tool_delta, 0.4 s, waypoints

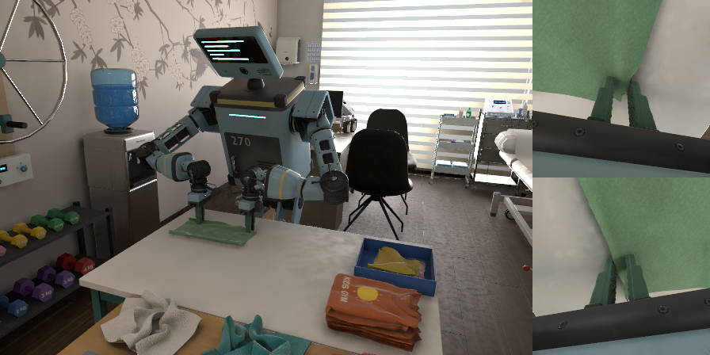R -256 607 1436, 0 100 -5, -28 -5 -96, 14. L -53 607 1362, -2 100 -2, 41 3 91, 19. Base. Camera 1420, 0 28 96, 100 -2 0

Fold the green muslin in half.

R499502502501500500493 L500498502500500500486
